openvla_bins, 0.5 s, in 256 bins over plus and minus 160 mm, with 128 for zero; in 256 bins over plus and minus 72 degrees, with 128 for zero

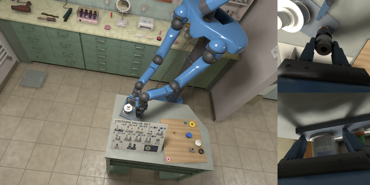R -80 143 1587, -37 91 17, 91 39 -10, 94. L 7 157 1473, -15 54 83, 99 6 14, 44. Base. Camera 2287, 15 -54 -83

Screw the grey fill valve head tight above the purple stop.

128 128 128 128 128 128 255 128 129 128 114 182 211 104 128 128 128
